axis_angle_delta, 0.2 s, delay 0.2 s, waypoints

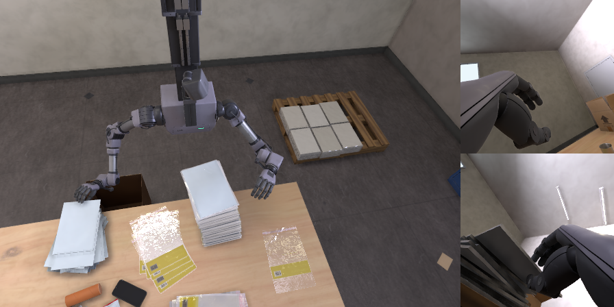R 311 -655 62, 89 -46 -9, 8 -4 100, 23, tips 16 29 123, 22 66 125, 5 68 126, -13 68 122, -33 69 110. L 589 242 437, 63 -63 -45, -49 12 -86, 40, tips 15 -19 124, 23 -74 126, 5 -75 125, -13 -75 122, -34 -75 109. Base. Camera 1175 -42 1608, -57 15 -81, 18 98 6

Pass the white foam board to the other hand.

right position: 1.0 -0.5 0.0; rotation: 0.42 0.60 -0.68 0.1; gripper: 1.0; thumb: 0.0 0.5 0.1; index: 0.0 -0.9 0.0; middle: 0.0 -1.0 -0.1; ring: 0.2 -1.2 0.0; little: 0.2 -1.2 0.0
left position: 0.0 0.0 0.0; gripper: 4.1; thumb: 0.0 0.0 0.0; index: 0.0 0.0 0.0; middle: 0.0 0.0 0.0; ring: 0.0 0.0 0.0; little: 0.0 0.0 0.0
base: 0.0 0.0 0.0
